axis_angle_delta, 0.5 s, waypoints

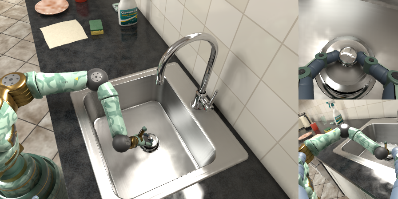R 363 -125 416, -3 100 -7, 96 1 -28, 83, tips 0 -50 96, 0 49 97. L 517 293 45, 41 67 -61, 86 -51 1, 14, tips 0 13 95, 0 -13 95. Camera 652 -177 886, -19 61 -77, 94 35 4

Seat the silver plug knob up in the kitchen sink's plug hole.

right position: 0.0 0.0 0.0
left position: -0.1 0.0 -2.0; rotation: 0.86 0.38 -0.34 0.1; gripper: 0.0; thumb: 0.0 -2.0 -1.2; index: 0.0 3.0 -2.0
